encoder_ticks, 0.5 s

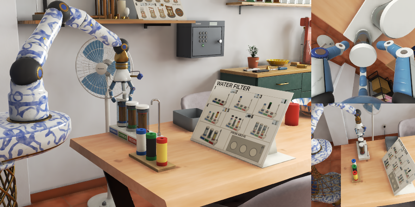R joints -38 45 -41 91 33 57 166, 563 92 164, 1 0 -100, -100 -2 -1, 68, tips 0 -42 147, 36 21 146, -37 21 147. Torso joints 545. Base. Camera -535 -1350 519, 66 73 -20, 74 -67 0
1614,2557,1580,3082,2427,2695,3935,68,0,-42,147,36,21,146,-37,21,147,545,0,0,2048

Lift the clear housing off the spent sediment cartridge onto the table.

1615,2557,1582,3082,2425,2694,3929,37,0,-9,136,-1,0,130,1,-1,130,545,0,0,2048
